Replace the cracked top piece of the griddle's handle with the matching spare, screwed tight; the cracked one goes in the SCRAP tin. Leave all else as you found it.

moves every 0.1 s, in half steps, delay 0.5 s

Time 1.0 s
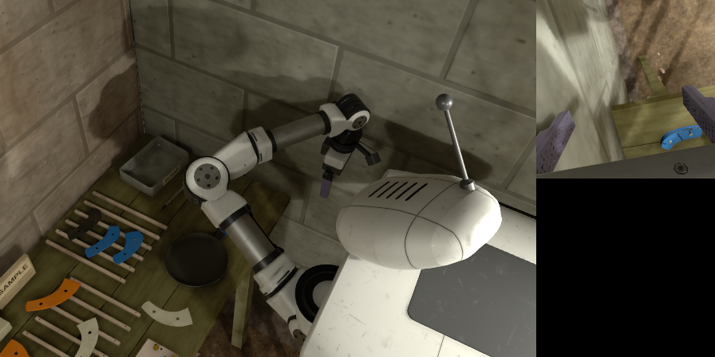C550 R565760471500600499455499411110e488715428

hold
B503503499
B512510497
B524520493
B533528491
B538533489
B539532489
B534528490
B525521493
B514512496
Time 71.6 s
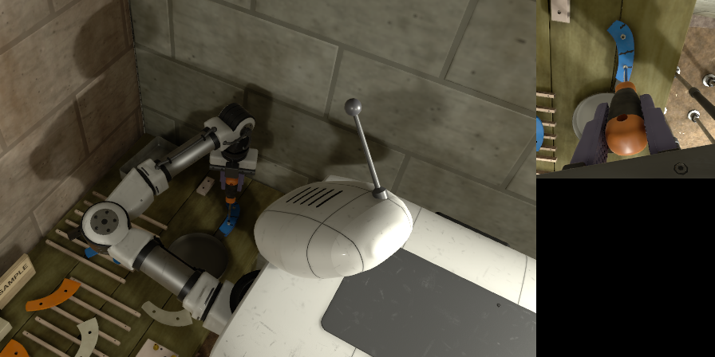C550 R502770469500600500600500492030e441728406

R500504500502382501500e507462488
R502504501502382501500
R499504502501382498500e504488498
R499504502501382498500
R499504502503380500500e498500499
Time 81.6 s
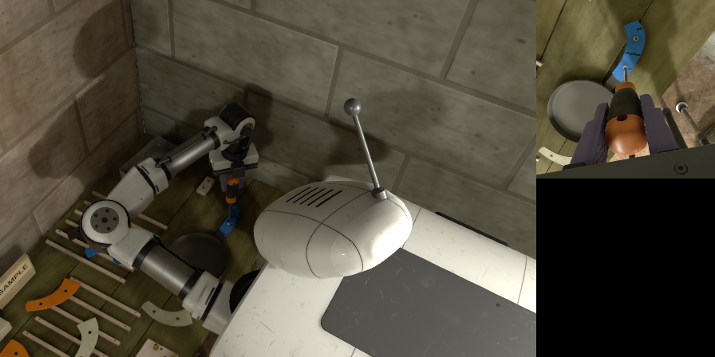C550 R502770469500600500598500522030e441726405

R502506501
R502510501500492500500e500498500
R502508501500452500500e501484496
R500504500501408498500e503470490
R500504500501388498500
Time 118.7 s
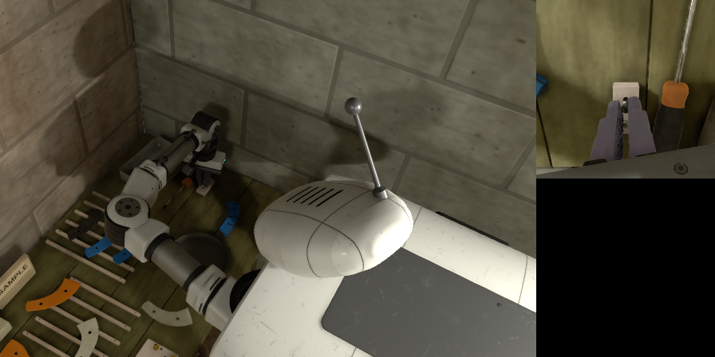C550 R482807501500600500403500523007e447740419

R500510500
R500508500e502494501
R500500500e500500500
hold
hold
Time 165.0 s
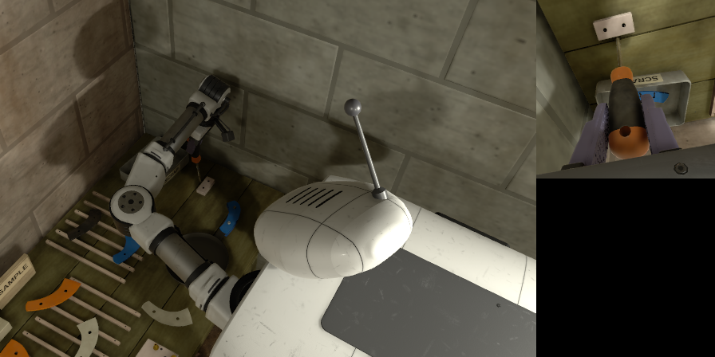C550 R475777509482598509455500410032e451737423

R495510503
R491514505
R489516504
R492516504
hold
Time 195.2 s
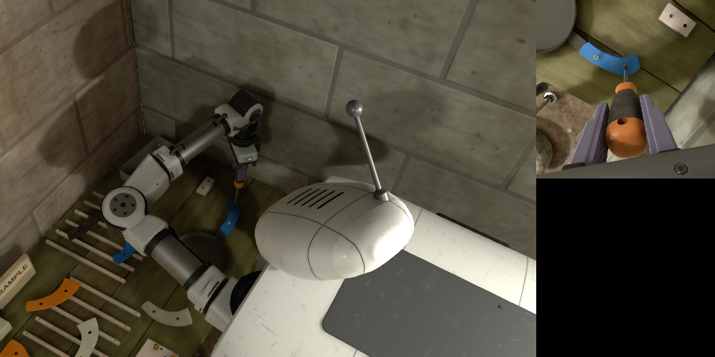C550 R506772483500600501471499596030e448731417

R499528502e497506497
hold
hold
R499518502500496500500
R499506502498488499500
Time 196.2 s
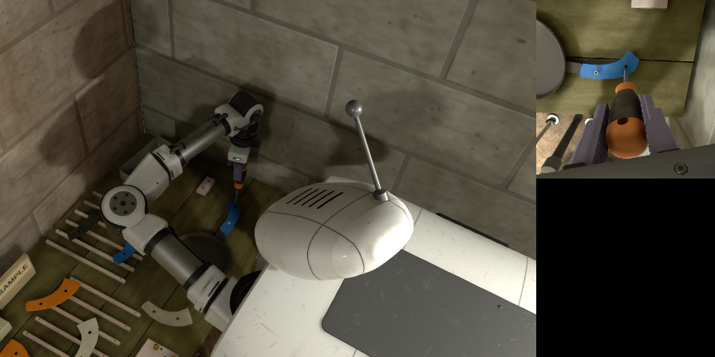C550 R506772483500600500519500598030e448728417

hold
hold
hold
R494488488501452498500e495478483
R491476472501404498500e490464468
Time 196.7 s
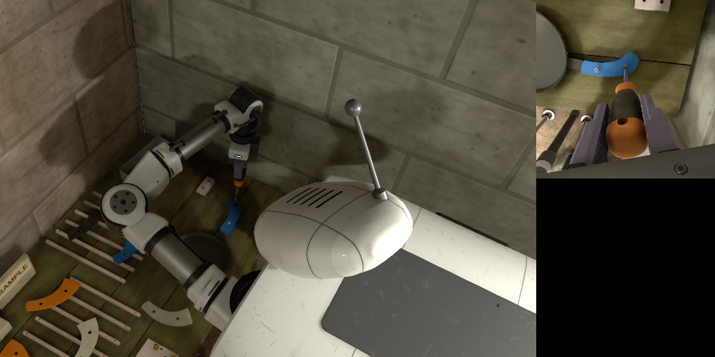C550 R506770483500600500514500599030e448727417

R487472456501386498500e485456455
R483476448500384500500e483454445
R482486452500384500500e487456446
R488496464501384498500e489476460
R492502481501384498500e494490479
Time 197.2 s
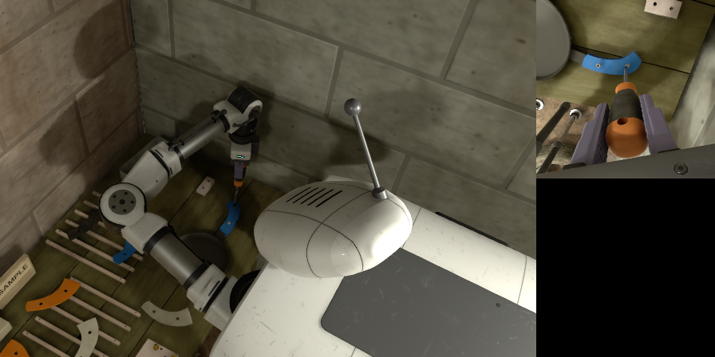C550 R505768481500600500489500599030e448726415

R497500495501382498500e497502495
R497500500500382500500
R497500500500384500500e500500500
R498500499501384498500e498502499
R500500500503384500500e496512502
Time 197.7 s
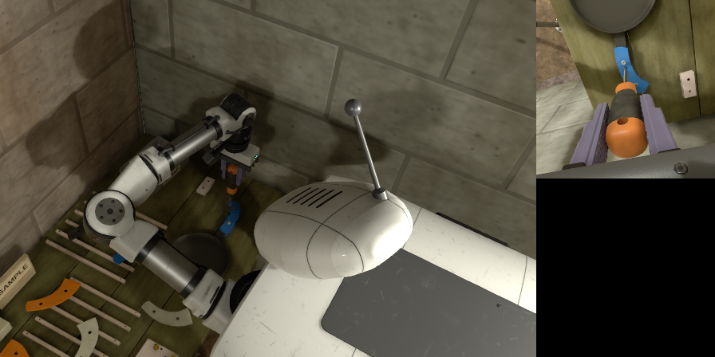C550 R502764470500600501408500539030e444715403

R498500499503384500500
R498500499501384498500e498504499
R497504497501382498500
R498508499501390498500
R498504499500432500500
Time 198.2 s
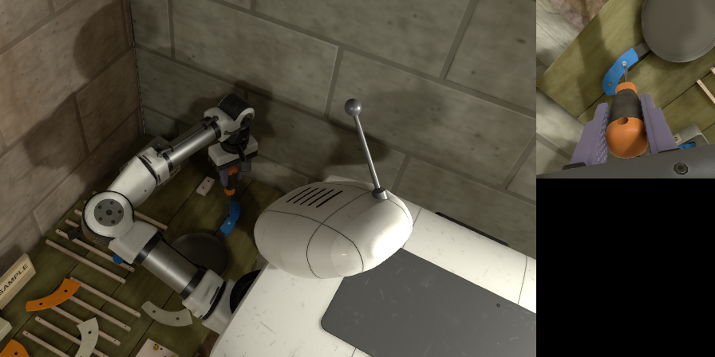C550 R501764470500600500423500437030e444715401

R501500498500476500500
R500500500500496500500
hold
R500502500
R502510501
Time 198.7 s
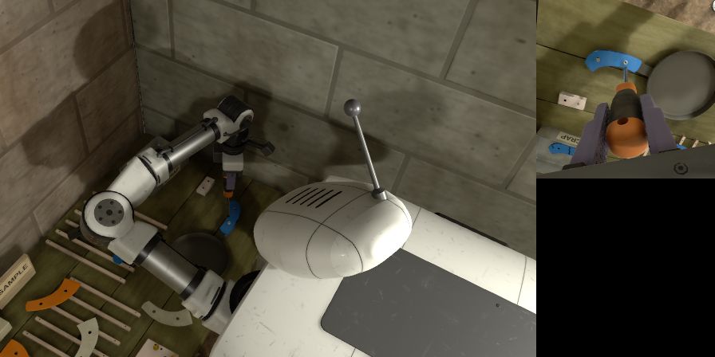C550 R501765469500600500513500401030e444713400

R503518503
R504524501
R503526500
R500522500
R500514500500506500500
R502506501500546500500
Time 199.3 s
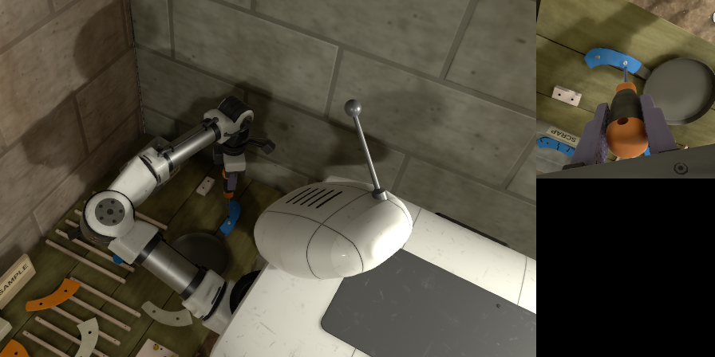C550 R501766469500600500518500402030e444712400

R502504501500592500500
R500504503497614500500e491538514
R500504503497618500500
R502504501499618502500
R502506501500614500500e496536512
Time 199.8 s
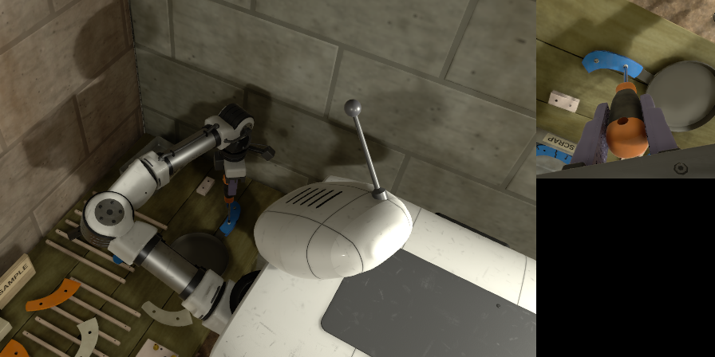C550 R502771469500600500516500401030e444715401

R502506501498586499500
R502504501500556500500
R502504501500544500500
R500504500500540500500
R500504500500540500500e500496497
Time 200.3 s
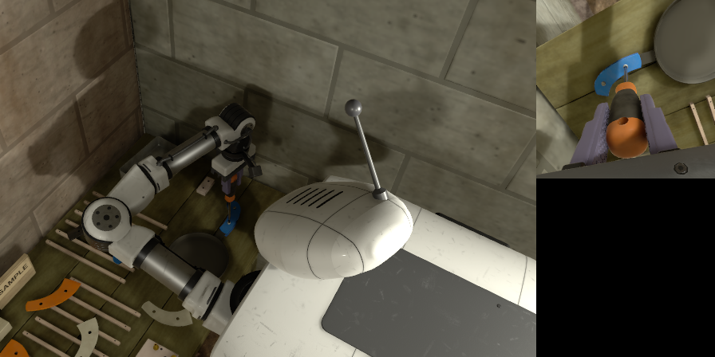C550 R502771470500600500428500431030e442725405

R500504500500544500500e501482493
R502504501500570500500e501494498
R502504501499600502500e500504503
R503504500499616502500e500498500
R501504498498618499500e497510500
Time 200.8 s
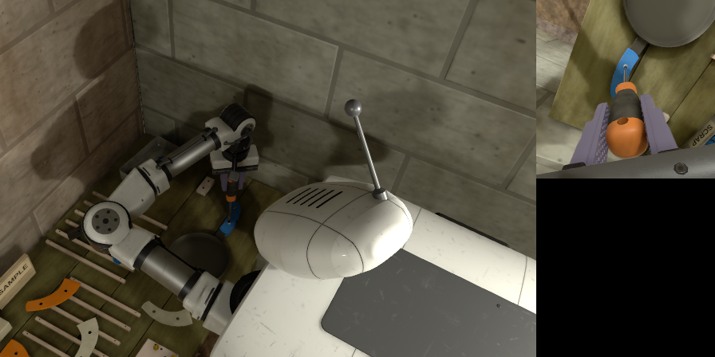C550 R502771470500600500402500481030e441730407

R501504498498618499500e498500496
R501504498498618499500e500498497
R501504498500618500500e499510502
R500504497500618500500e498500496
R498504499498618499500e498500496
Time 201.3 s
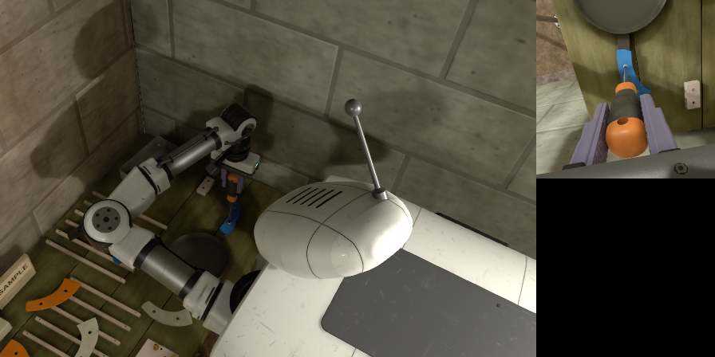C550 R503771470500600500414500551030e442727406

R498504499498618499500e498500496
R498504499499618502500e498502499
R498504499499618502500e497510500
R497504500500618500500e498500496
R497504500498612499500e500498497
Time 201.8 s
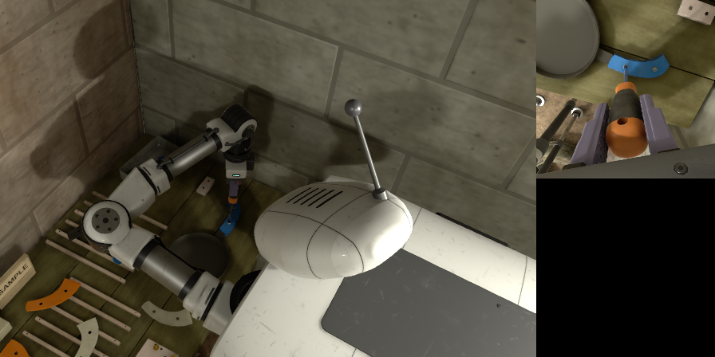C550 R503771469500600500505500600030e441728406

R499504502500570500500
R500504500500526500500
R500504500500506500500
hold
hold
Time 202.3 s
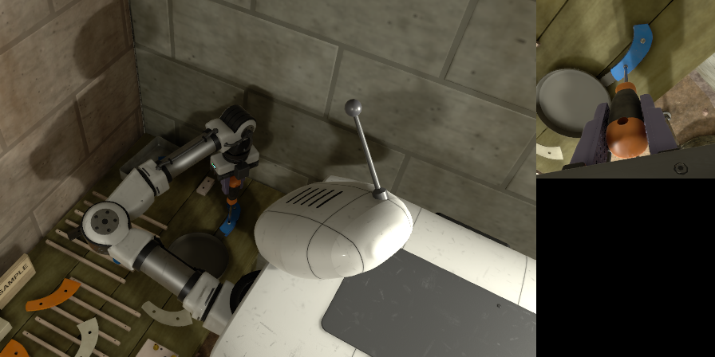C550 R502771469500600500590500543030e441728405

R500496500500490500500
R502492501500474500500
R502490501501438498500e504474493
R503496500501406498500e506464489
R500498500501390498500
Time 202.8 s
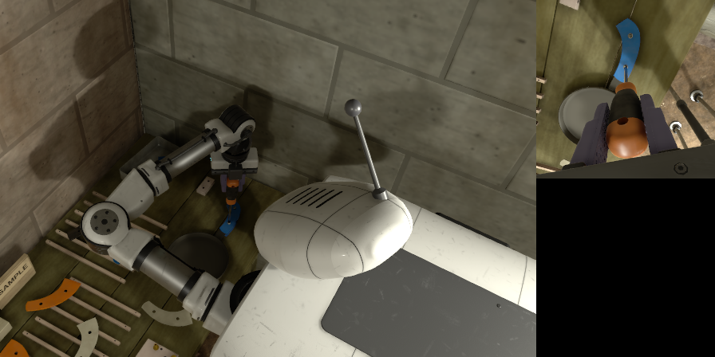C550 R502771469500600500599500513030e441728405

R502500501500386500500e509460489
R500500503502384501500
R502498501502386501500e503490500
R502498501503386500500
R500500503501386498500e500502503
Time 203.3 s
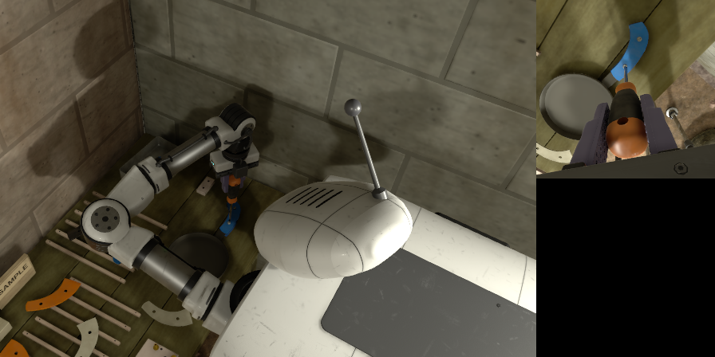C550 R503770469500600500585500552030e442723404

R499500502501384498500
R500500503501384498500e499508504
R499500502502386501500
R499500502501386498500e502500501
R499498502501386498500e498502499
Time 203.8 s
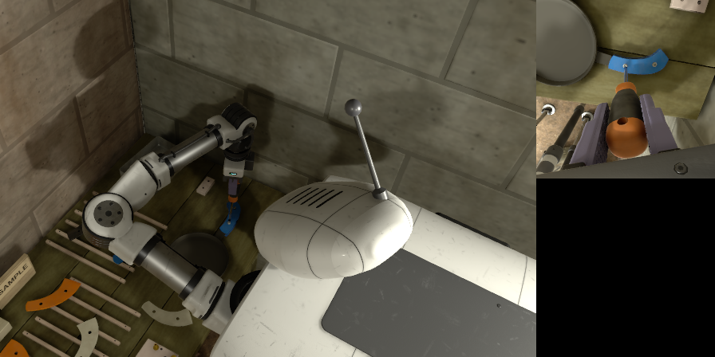C550 R503770469500600500496500600030e443717403

R499500502501386498500
R497500500502384501500e500500500
R497500500502384501500
R497500500501386498500e497508500
R498500499501386498500
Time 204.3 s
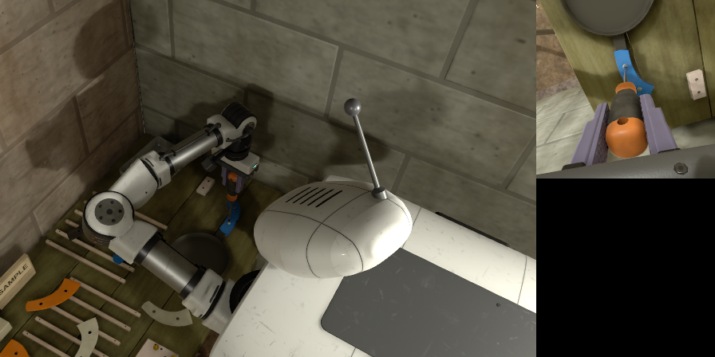C550 R503770470500600500411500545030e443717403

R498500499501386498500e496508499
R498498499503384500500
R498500499503384500500e497508500
R500500497501394498500
R501500498501434498500
